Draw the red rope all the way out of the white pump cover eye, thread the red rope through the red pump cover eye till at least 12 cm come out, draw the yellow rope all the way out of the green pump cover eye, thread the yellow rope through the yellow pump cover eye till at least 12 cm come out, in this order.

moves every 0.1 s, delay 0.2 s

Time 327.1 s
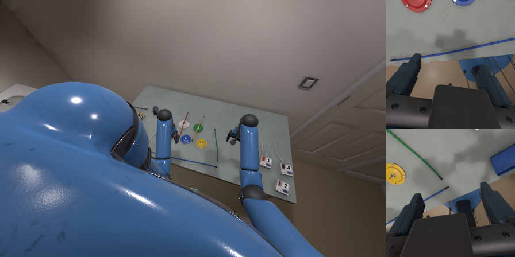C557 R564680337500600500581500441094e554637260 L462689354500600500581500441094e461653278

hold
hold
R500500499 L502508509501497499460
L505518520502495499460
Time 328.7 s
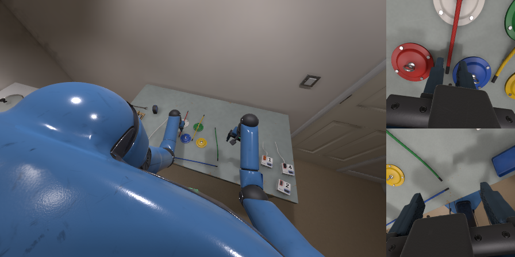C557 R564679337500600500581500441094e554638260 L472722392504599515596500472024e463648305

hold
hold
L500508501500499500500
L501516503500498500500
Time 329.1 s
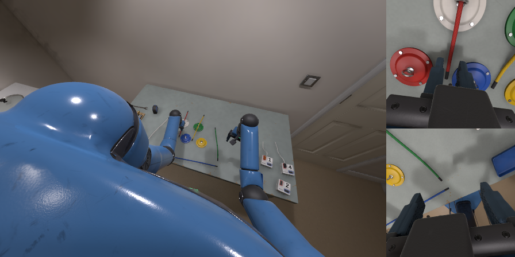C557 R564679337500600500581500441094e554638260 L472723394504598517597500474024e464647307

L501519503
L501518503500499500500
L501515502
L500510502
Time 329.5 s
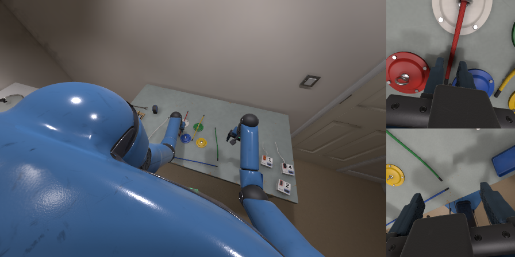C557 R564679337500600500581500441094e554638260 L473730395504598517597500476024e464646309

L500505501
hold
hold
L500499500500500500476
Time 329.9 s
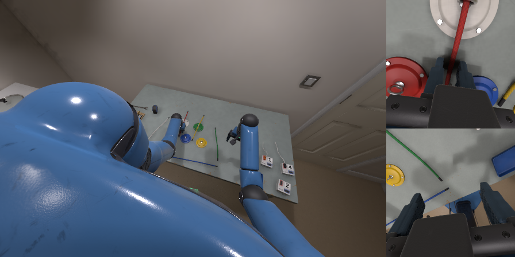C557 R564679337500600500581500441094e554638260 L473734396504598517597500476024e464645313

hold
hold
hold
hold
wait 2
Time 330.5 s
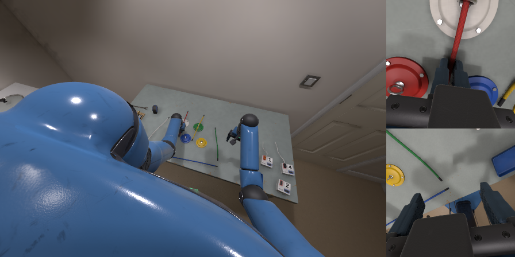C557 R564679337500600500581500441094e554638260 L473734396504598517597500476007e464645313

hold
L498492491
L495485481
L492485470501500499500
L491485463502501499500
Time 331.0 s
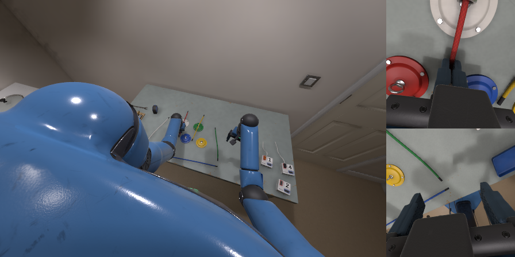C557 R564680337500600500581500441094e554638260 L473733395504598517597500476007e464646310

L490486457
L489485454501500500500
L489480455502500500500
L490473461503501499500
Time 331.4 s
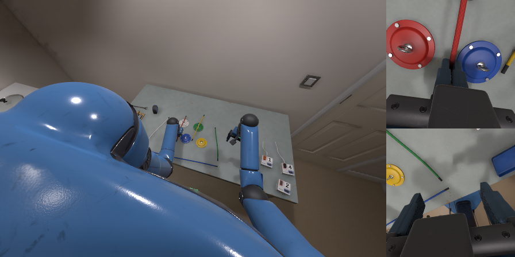C557 R564679337500600500581500441094e554638260 L469726380505598519597500475007e462652290

L493463472506501498500
L495454483509500498500
L498451495511500498500
L499452508511501497500
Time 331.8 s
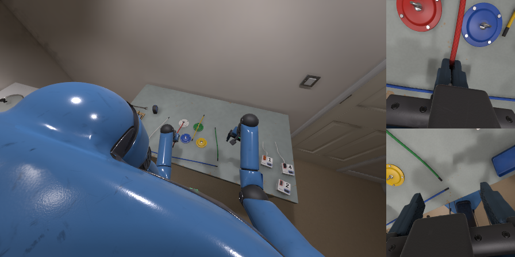C557 R564679337500600500581500441094e554638260 L464713363507597525597500475007e461654269

L499465526510503497500
L498480543510505497500
L498493551509506497500
L498501553507506497500
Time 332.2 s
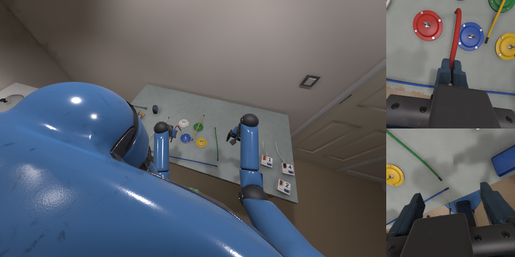C557 R564679338500600500581500441094e554638260 L464694367511591540596500473007e462654265

L499503553507506497500
L499503551507506498500
L498506549508506498500
L498511546507506498500
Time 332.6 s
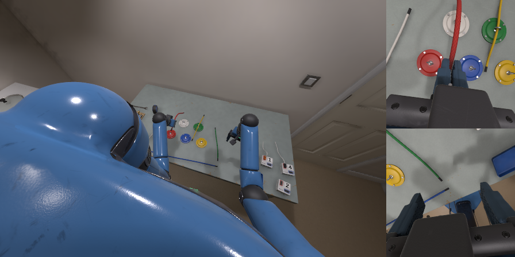C557 R564679337500600500581500441094e554638260 L463693390520585548593499464007e460654282

L497521533499504501500
L497530517491502504500
L496537504487501507500
L495541495485500508500
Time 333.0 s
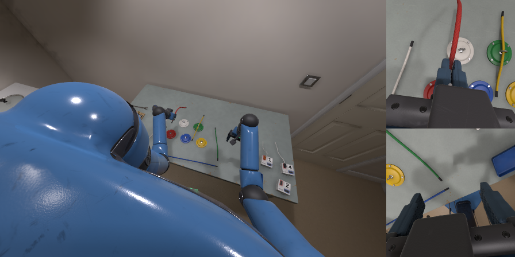C557 R564679337500600500581500441094e554638260 L463697408526581553590500456007e458650300

L495543490485500508500
L496541489485500507500
L497532492488500506500
L497522495492500505500
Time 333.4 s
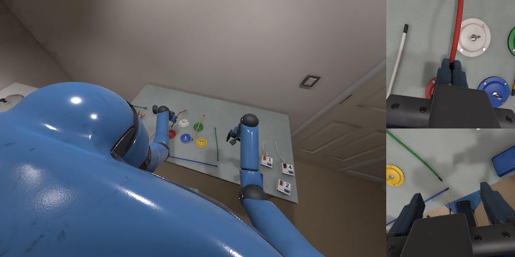C557 R564679337500600500581500441094e554638260 L461715409518592535589500455007e458645312

L498512497496500503500
hold
hold
hold
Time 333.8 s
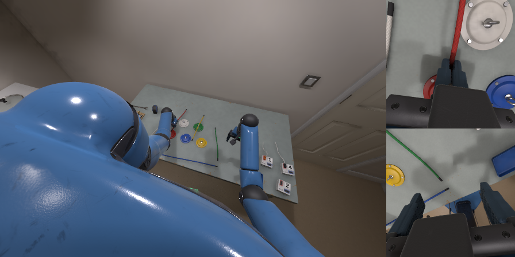C557 R564679337500600500581500441094e554638260 L459728406509598520589500455007e458640321

hold
hold
L499500496
L497499492
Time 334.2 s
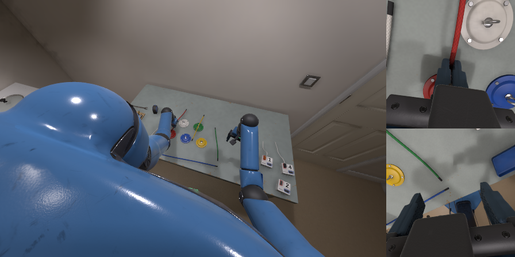C557 R564679337500600500581500441094e554638260 L459728406509598519589501455007e458640321

L495499488
L493500486
L493501485
L493500486
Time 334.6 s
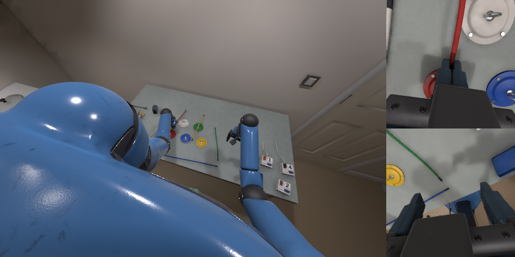C557 R564680337500600500581500441094e554638260 L458728403509598519589501455007e458643316

L493500486
L494501487499500500529
L497500493
hold
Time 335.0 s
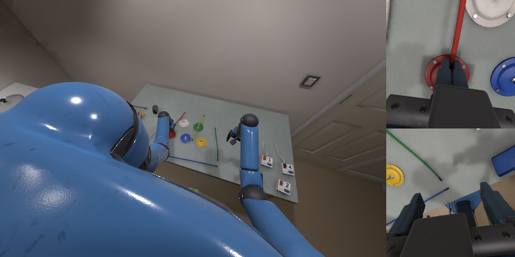C557 R564679337500600500581500441094e554638260 L455728397509598520589501455007e457646309

hold
hold
hold
hold
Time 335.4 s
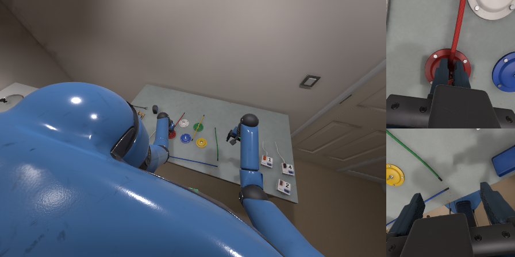C557 R564679337500600500581500441094e554638260 L454728395509598519589500455012e457647308

hold
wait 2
L494503489496500502500
L490506479491500504500
L490506478490500504500
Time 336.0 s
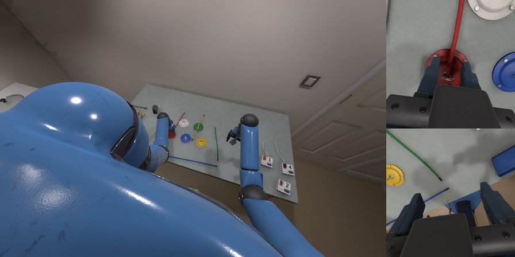C557 R564679337500600500581500441094e554638260 L454728395509598519589500455036e457647308

L492504482492500504500
L495502489
L499501496498500501500
hold
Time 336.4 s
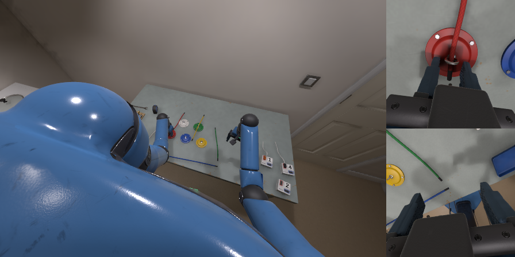C557 R564679337500600500581500441094e554638260 L450730387504600507589500455036e457647307

L500500500500500500464
hold
hold
L500499500
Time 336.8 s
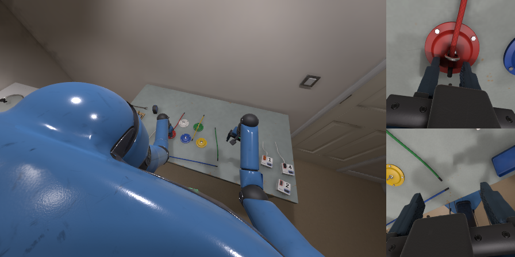C557 R564679337500600500581500441094e554638260 L449731385502600504589500455036e457647307

hold
hold
hold
hold
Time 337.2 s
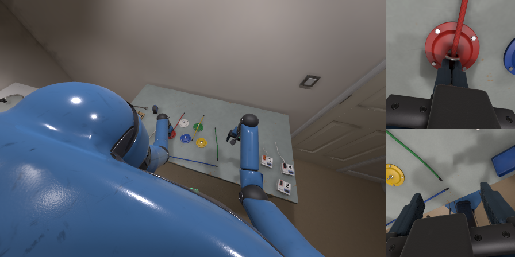C557 R564679337500600500581500441094e554638260 L449731385502600505589500455007e457647307

L499500498
L495500490501500500500
L490500479502500499500
L486501470503500498500
L483502465503500498500
